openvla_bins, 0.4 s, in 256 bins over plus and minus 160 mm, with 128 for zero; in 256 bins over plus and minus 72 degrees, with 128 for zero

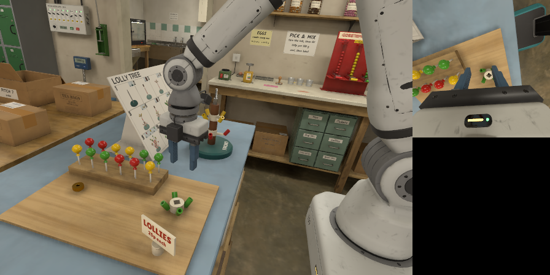R -58 60 595, -5 89 46, 86 27 -43, 49. Base. Camera 421, 8 -90 -42

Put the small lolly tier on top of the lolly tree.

121 158 102 125 124 130 113 128 128 128
